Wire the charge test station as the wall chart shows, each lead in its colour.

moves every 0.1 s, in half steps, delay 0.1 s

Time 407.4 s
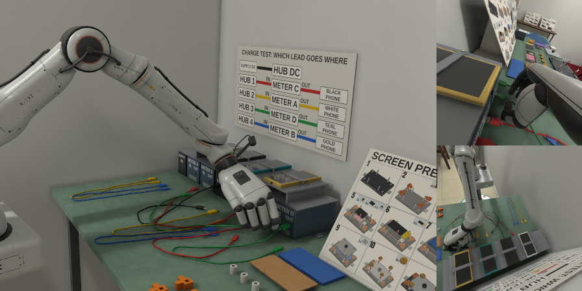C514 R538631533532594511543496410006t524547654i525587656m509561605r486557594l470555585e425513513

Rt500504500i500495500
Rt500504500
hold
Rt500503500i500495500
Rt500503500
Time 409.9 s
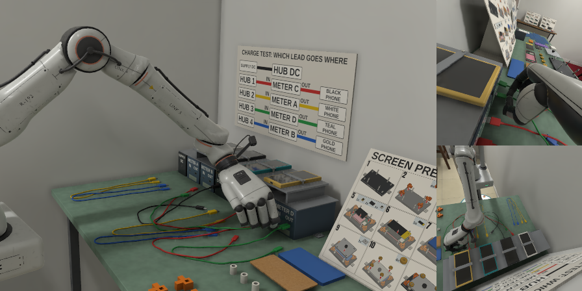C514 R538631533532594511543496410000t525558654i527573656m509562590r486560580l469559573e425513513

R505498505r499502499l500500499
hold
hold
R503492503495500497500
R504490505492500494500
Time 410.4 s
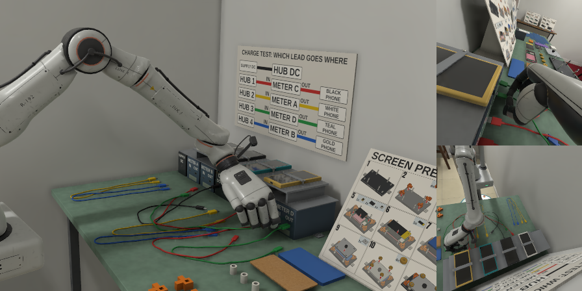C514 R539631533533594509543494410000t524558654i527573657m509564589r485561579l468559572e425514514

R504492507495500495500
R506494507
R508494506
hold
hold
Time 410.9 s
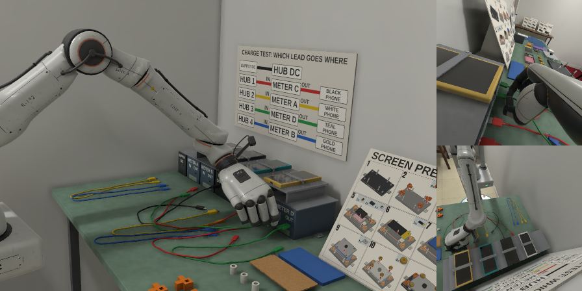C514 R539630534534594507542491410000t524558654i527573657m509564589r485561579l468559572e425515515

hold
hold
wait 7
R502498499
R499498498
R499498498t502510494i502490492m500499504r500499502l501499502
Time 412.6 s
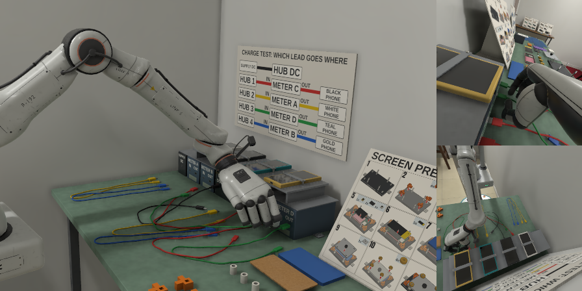C514 R539630534534594507543491410005t524547654i525586656m509561604r486557591l469556582e425514514

Rr500500502
Ri500498500
R496496499t500501500
R494494500
hold
hold
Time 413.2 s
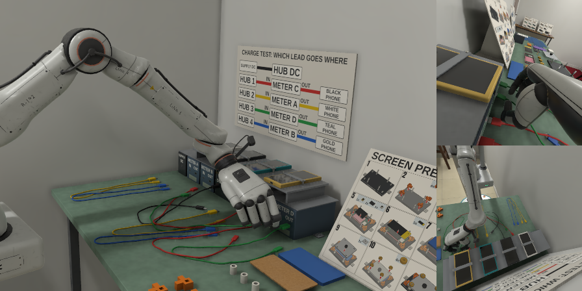C514 R538630533534594507543491410008t524545654i525588657m509562605r486557594l470555585e425514514

hold
R504502507494508502500t500499500i500501500
R508504514491514505500
R511506518493510504500
R511502509498504501500
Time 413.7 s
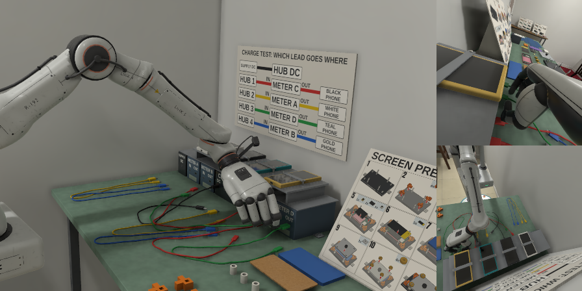C514 R540630535533595501537489408009t524545654i525589657m509562605r486557594l470555585e427518517

R507498502
hold
R500498500
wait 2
Rt500505500i500495500
hold
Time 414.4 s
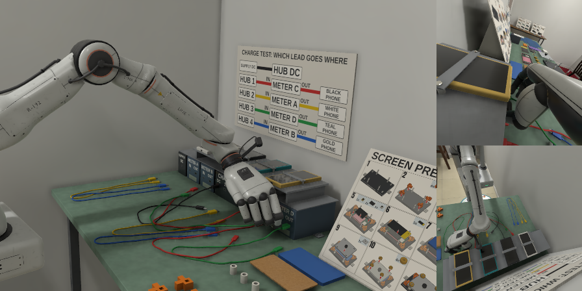C514 R541630536533594501536488407009t524545654i525589657m509562605r486557594l470555585e428521519

Ri501495500
Rt500503500i501495500
Ri500495500
Rt500503500i500495500
Rt500499500i500499499
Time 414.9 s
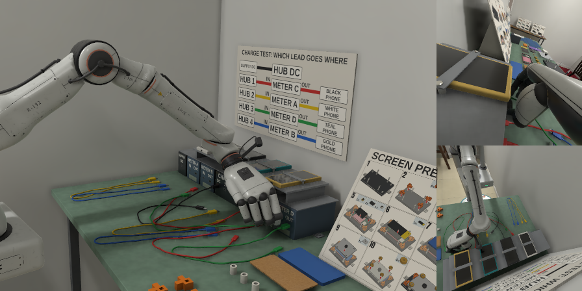C514 R541630536533594501536488408000t524550655i526582657m509562605r486557594l470555585e428521519

Rt501505497i501493496m499500498r500501498l500500498
Rt502512493i503487492m500499495r500500496l501500496
Rt503518491i504483490r500500496
Rt502516492i503485491m500500495r500500496l501501496
Rt502516493i501484492m500500495r500500496l501501496
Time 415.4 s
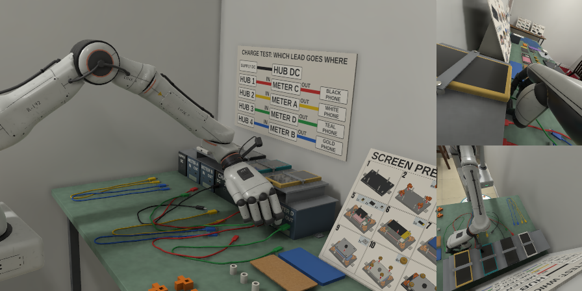C514 R541630536533594501536488407000t525552653i531579656m509561601r486557590l470555581e428521518

Rr500501496
Rm500500496r500501496l500501497
Ri501483490m500500496r500501496l500501497
hold
Rt504515493m500501496r500501496l500501497
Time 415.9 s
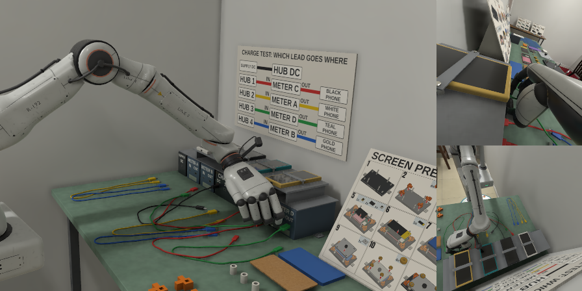C514 R541630536533594501536488407000t523553653i529579656m509561593r486558583l470557575e428521518

hold
hold
Rm500502498r499502499l500501499
hold
hold
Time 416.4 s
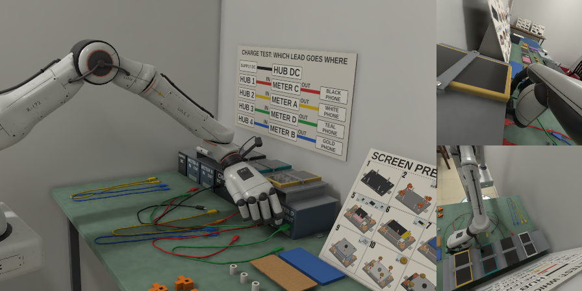C514 R541630536533594501536488407000t523553653i529579656m509564589r486560580l469559573e428521518

Rt505515494r500502499
hold
hold
R498498499
R495498497
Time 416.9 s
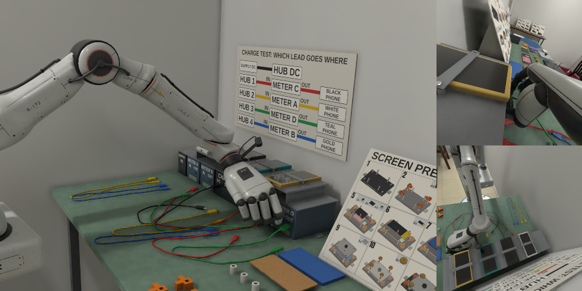C514 R541630536533594501536488407000t523553653i529579656m509564589r486561579l469559572e428521518

R492496494
R490496493t505513494i500486492
R492496494t505509496i499489494m500500499r499501499l500501499
Rt505506498i499493496
R498498499
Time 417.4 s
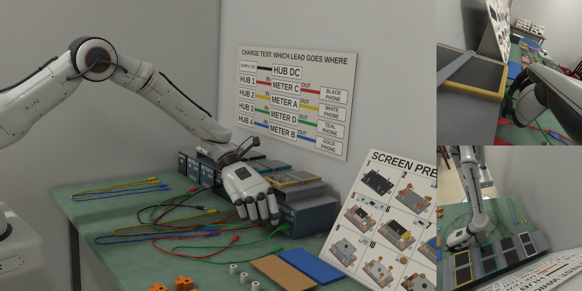C514 R539630535533594501536488408000t525552653i526579657m509564588r486562579l468560572e427519518

Rt502507498
Rm500500501
hold
hold
hold
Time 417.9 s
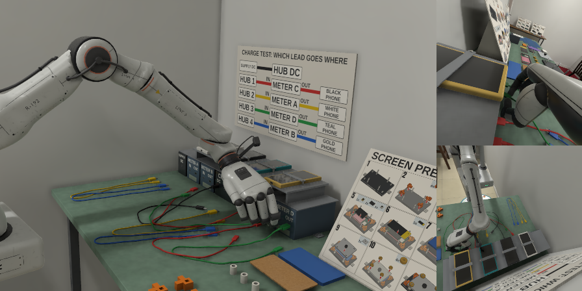C514 R539630535533595501536488408000t527551655i526579656m509564589r485562579l468560572e427519518

hold
hold
R499498498498486499500
R499498496495472497500t500508497i501493497r500499500l501499501
R499496496495466497500t500509496i501492496
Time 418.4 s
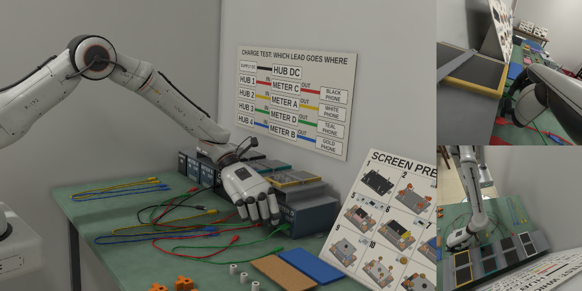C514 R539630535533594502543487411000t527551655i526579656m509564589r485562579l468560572e426518517

R497498497495468497500t500510495i501491495
R498498499497480497500t501512494i502489494
R498498499t502514494i503487493
Rt502515493i503485492
Rt501511495i502489494m500500499r500501499
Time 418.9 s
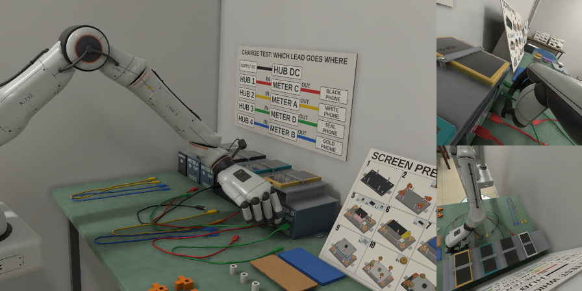C514 R539630535534594505558483421000t526552654i527580656m509564589r485561579l469559572e424513514

Rt501506497i501493496l500501499
hold
Rl501500500
Rm500500501
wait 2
R504498499497506505500
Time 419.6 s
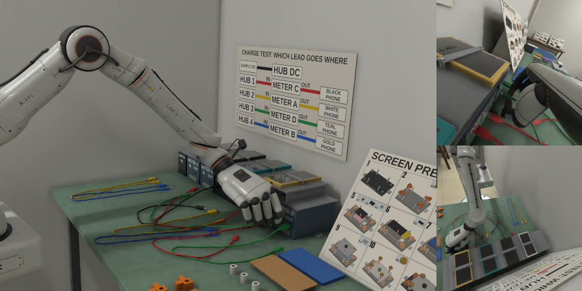C514 R539630535534594505558483420000t526551654i526579656m509564589r486562579l469560572e424513514

R508498500496512507500
R505498503498508507500t500508497i501492496
R500498500499502502500t500510496i501490495
Rt501512495i502489494
Rt501508497i501493496m500500499
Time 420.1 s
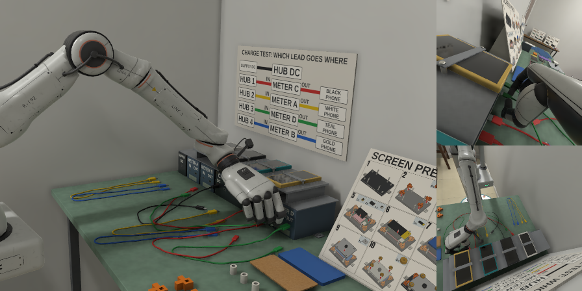C514 R540630535531595501554484418000t525551654i526579656m509564589r486562579l469560572e425515515

Rt501507498i501493497
hold
Rt501507497m500500501
hold
hold
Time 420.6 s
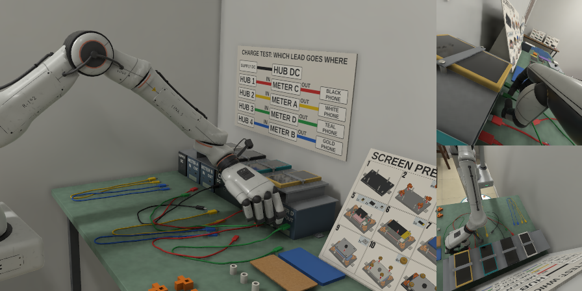C514 R540630535531595501554483418000t525551654i526580657m509564589r486562579l469560572e425515515

R500498500
R502500501
R503500503
R505498503t501508497i502492496
R505498505t501510496i502490495
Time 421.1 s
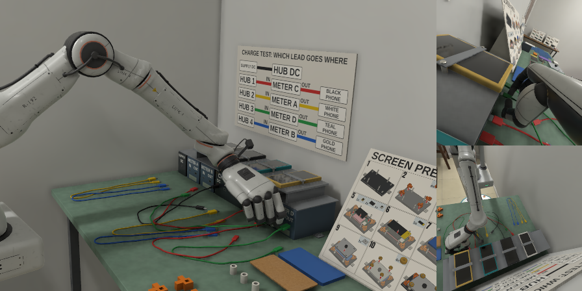C514 R541630535531595501554483418000t525551654i526580657m509564589r486562579l469560572e426516516

R505498505t501512495i502488494
Rt502513494i502487493
Rt503515493i503485491
Rt504516492i504483490
hold
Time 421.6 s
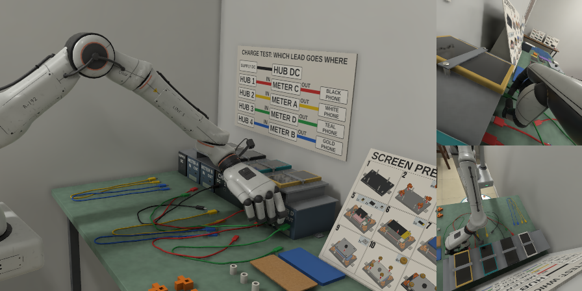C514 R541630535531595501554483418000t524552653i526580656m509564589r486562579l469560572e426517516

R503498503
hold
Rt506515494i494484490
hold
hold
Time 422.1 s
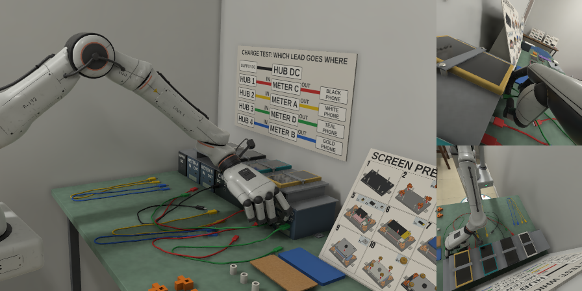C514 R542630535531595502554484417000t521554652i533578656m509564589r486562579l469560572e426517516

Rt508516493i504483491
hold
hold
Ri501482489
hold
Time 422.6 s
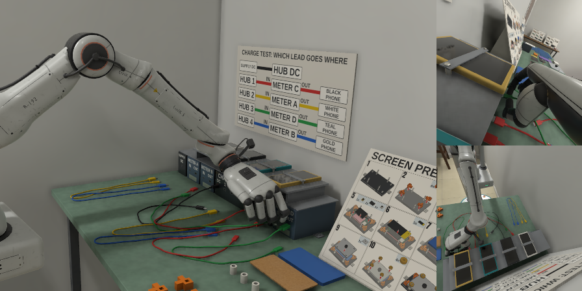C514 R542630536531595501554483418000t523553653i530579657m509564589r486562579l469560572e426517516

hold
Ri503483490
hold
R499500498
R498500499t506516493i500482488
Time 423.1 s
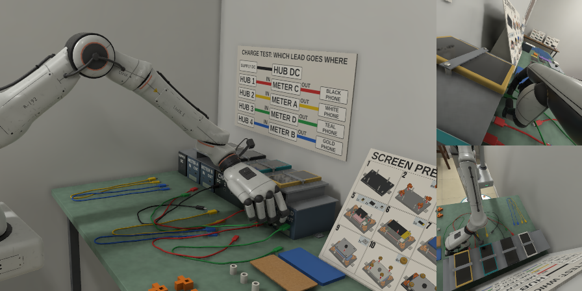C514 R542630535531595501554483418000t524553653i530579657m509564589r486562579l469560572e426517516

R495498497
R493498496
R495498495i503484491
Rt504512495i502488493m500500499
Rt503507498i501492496m500500498l500500499
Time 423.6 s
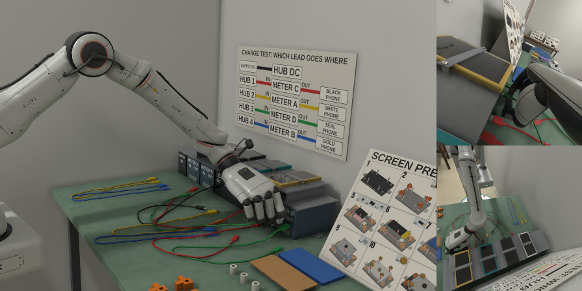C514 R541630535531595501555483418000t526552653i526579657m509564589r486562579l469560572e426516516

Rm500500499
Rt502507498l501500500
R498498499503502497500m500500501l501500501
R493498496509508487500
R490498494512510482500
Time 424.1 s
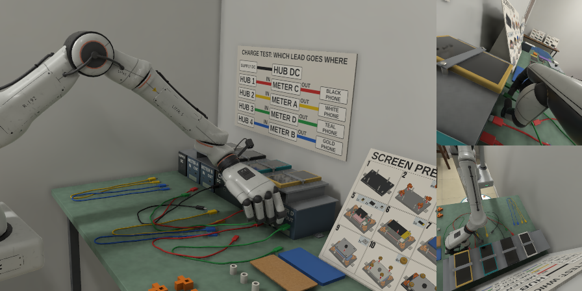C514 R541630535532595502554484417000t527551654i526580657m509564588r486562579l469560571e426516515

R493498498507506488500
hold
R498498501
hold
hold
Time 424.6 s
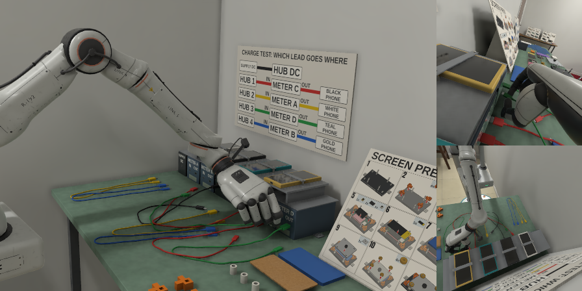C514 R540629535540591505548484414000t527551654i526580657m509564589r486562579l469560572e424514515

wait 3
R487498489503498503500
R476498480505496505500
R470500475507492509500t501509497i502490495
R470506473508490512500t501508497i502491495
R477514477511488518500t501509496i502490494
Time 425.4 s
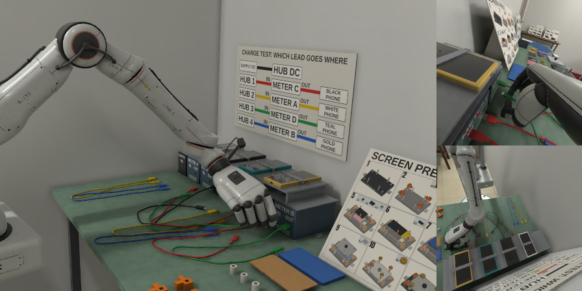C514 R536630532536593509552488415000t526551654i526580657m509564589r486562579l469560572e422510512

R486520485512486520500t501511495i502488493
R493522491508490512500t502513494i503486492
R496520495t501511496i502489494
R496512499t501503499i501496498
Rt500499500i499501500
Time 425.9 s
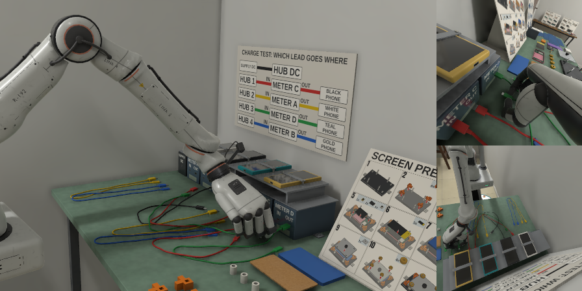C514 R532636529524595519560501420000t525552654i526580657m509564589r486562579l469560572e422508507

Rt501498500i500501500
Rt501498500i500502500
Rt501498500i500503500
Rt500495500i499507500m500499503r500499502l500499502
Rt499495500i499508500m500499508r501495505l501496504
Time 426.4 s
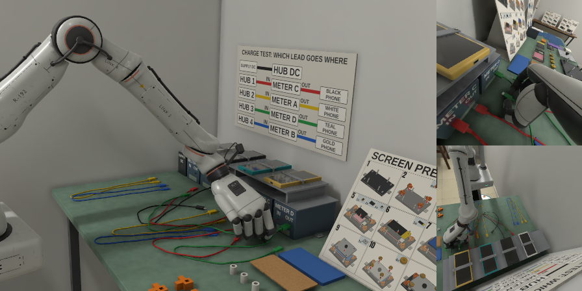C514 R532636529524595519560500420004t526548654i526582657m509564589r486562579l469560572e422508507

Rt498495500i499507500m500499508r500498507l501498505
Rt498496500i499504500m500500509r500497506l501498508
Rm500499508r500499508l501499507
Rt499501501i500500501m500499508r500499508l501499507
Rt500505500i500499500m500499504r500500505
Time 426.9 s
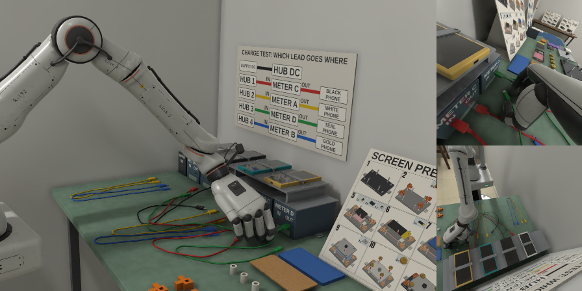C514 R532636529524595519560500420013t524542654i525590656m509562602r486557590l469556582e422508507

Rt501508499i501496499m500500499r500501499l501500499
R499500498t501510497i501493497m500500495r500500496l501501496
Rt501508497i501493497r500500496
Rt500504499i500497499m500500495r500500496l501501496
Rt499492503i499504503m499500503r500500503l500500503
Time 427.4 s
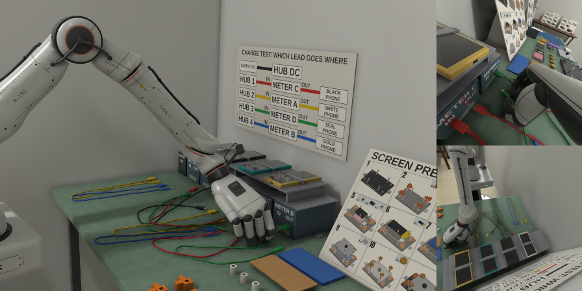C514 R532636529524595519560501420000t525553652i526583654m509562600r486557589l470556580e422508507

Rt499490504i499506504m500500503r499501505l500498504
Rm500502505
Rt499497501i499503502m500500503r500500503l500500502
Ri499502501m500500503
Rt500499500
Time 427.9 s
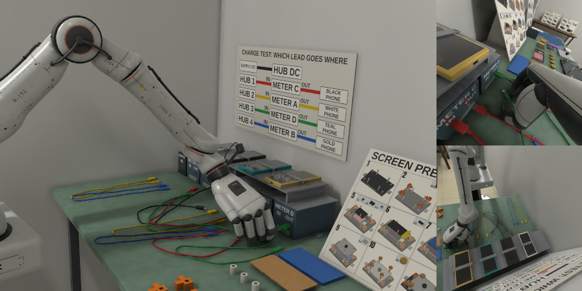C514 R532636529524595519560500420009t524545655i525588657m509562604r486558593l470555584e422508507

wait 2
Rt500501500i500501500
hold
Rt500499500i499503500
Rt500496500i499506500
R498498501t500495500i499506500
R496492499t500495500i499505500
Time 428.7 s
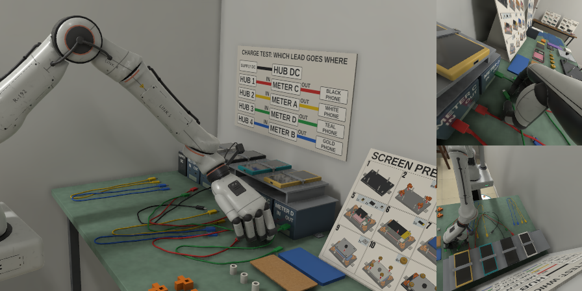C514 R532636529524595519560500420012t524543654i524592656m509562605r486557594l470556585e422508507

R496486499
R495478497t500501500
R495474495i500499500
R497480497
Ri500498500
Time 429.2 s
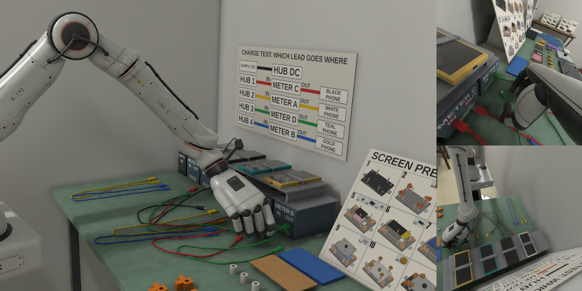C514 R531632528524595519559500420016t524541655i524595657m509562605r486557594l470556585e420505506

Ri500498500
Ri500498500
R496498499i500498500
R488490501500510500500t500503500i501495500
R480478502499524498500t500500499i500498500
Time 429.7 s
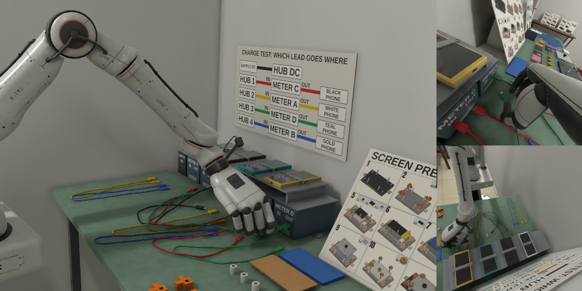C514 R531631528524595519560501420014t524542655i524592657m509562605r486557594l470556585e419505506

R480480502499530498500t500506498i501494497m500500498r500500497l500500498
R486492502500530500500t500502500i500498500m499500500r499500500l501500500
R490500501500530500500t500503499i501495498m500500499r500500499l501500499
R492500500500532500500t500498501i500501501m500500502r500500501l500500501
R492498500500532500500t500501500i500498500m500500501
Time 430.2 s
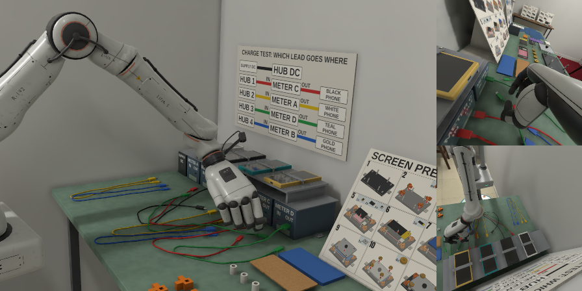C514 R527628528529595512537500407007t525546654i525587656m509562604r486557593l470556584e419506510

R490500503500530500500t500499501i500502501l500500501
R484498502500528500500i500501501
R478498502498526501500
R482498501498518501500
hold
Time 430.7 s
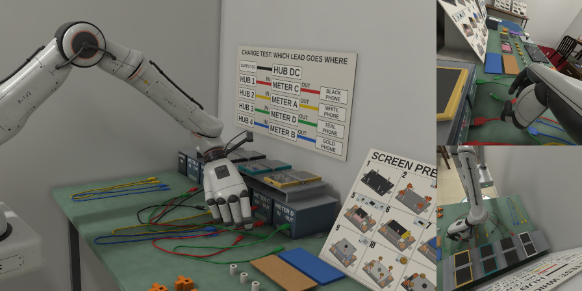C514 R523628529532595503510500400008t524545654i525588657m509562605r486557594l470556585e421511514

hold
hold
R524510497502496501500
R548520499502492501500
R545526498
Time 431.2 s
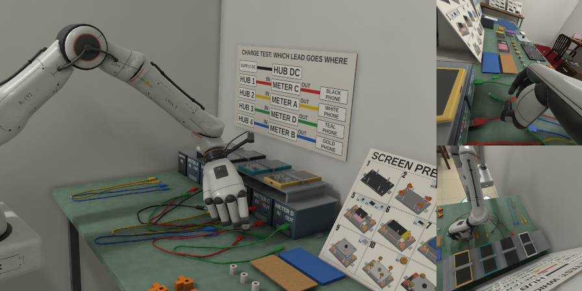C514 R526630529531595503508500400009t524545654i525588657m509562605r486557594l470556585e425515515

R533522499500494500500
R518520499
R504518499
R498510499
hold
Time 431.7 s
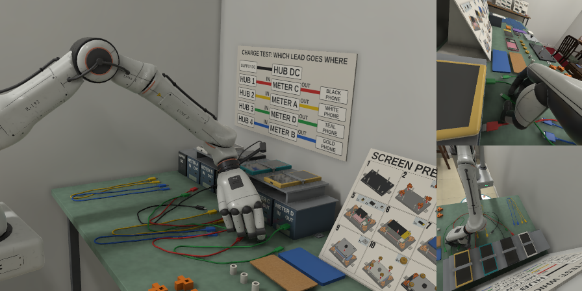C514 R532636529530595504512500401009t525545654i525588657m509562605r486557594l470556585e429519516

Ri499500500
hold
R498500501
R499500502
R499498502t500503500i500497500
R499498502t500505500i501495500
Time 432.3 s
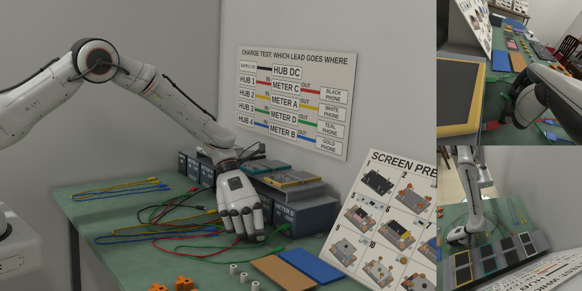C514 R532636529530595504512500401008t524545654i525588657m509562605r486557594l470556585e429519516

hold
Rt500503500i501495500
Rt500502500i500495500
Rt500502500i500495500
Rt500501499i500497498
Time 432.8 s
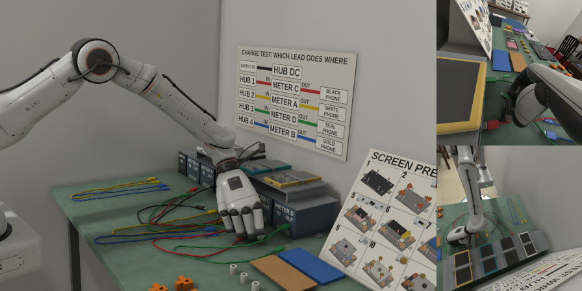C514 R532636529530595504512500401000t524550655i526581657m509561605r486557594l470556585e429520516

Rt501507496i502492495m500500496r500500496l501501497
Rt502513493i503487492m500500495l501501496
Rt502514493r500500496
R498496499t502515494i502486493m500500495r500500496l501501496
R498488499r500500496
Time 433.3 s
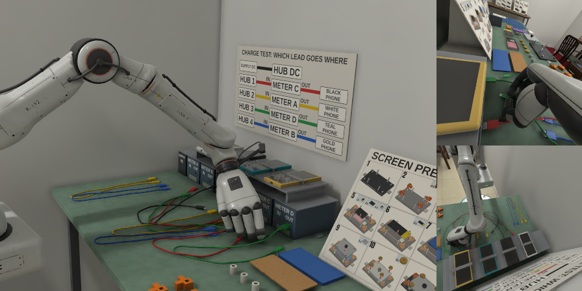C514 R532636529530595504512500401000t524552653i527579656m509562600r486557589l470557581e429520516

R496478499m500500496r500501496l500501497
R493470498i503486492m500500496r500501496l500501497
R493468498
R496478499t503516492i502487494m500500496r499501496l500501497
Ri502488495m500501496l500501497
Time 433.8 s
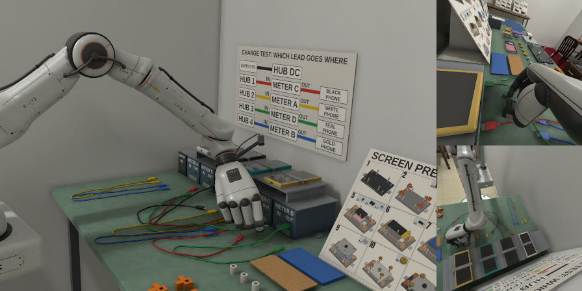C514 R531630529530595504512500401000t524552655i527576654m509562594r486558584l470558576e426516515

hold
Ri502489494m500502498r500502498l500501498
hold
hold
R498502494499510498500
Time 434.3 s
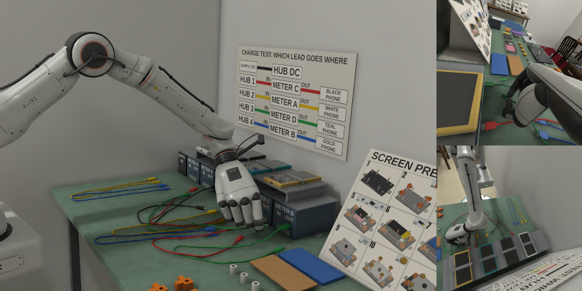C514 R531630529530595504512500401000t524552655i527576655m509564589r486560580l469560572e426516515

R497510490499524498500
R497516488500530500500
R497518488500528500500t503517490r499501499
R497520490500518500500
R499522496t503514492i502491496
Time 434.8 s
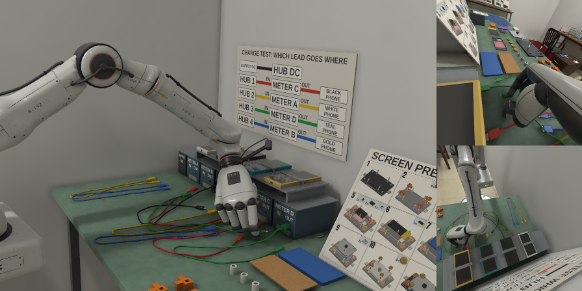C514 R531634526531595497489500401000t524552655i527576655m509564589r485561579l469560572e431524517

R499512498t501506497i501496498r501500500
Rt500499500i500501500
R498502499
Rt500498500i500502500
Rt500497500i500503500
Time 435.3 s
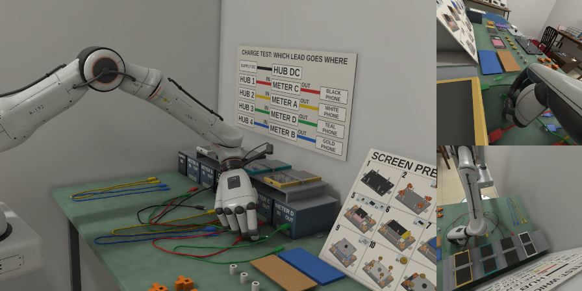C514 R531636526531595497489500401000t524551655i527577655m509564589r486561579l469560572e432524518

Rt500495500i499505500m500500501r499499501l500500501
Rt500493500i498509501m500499507r499499502l500499502
Rm500497510r500497509l500498504
Ri499504501m500498511r500497507l501497508
Rm500500507r500496506l501498505
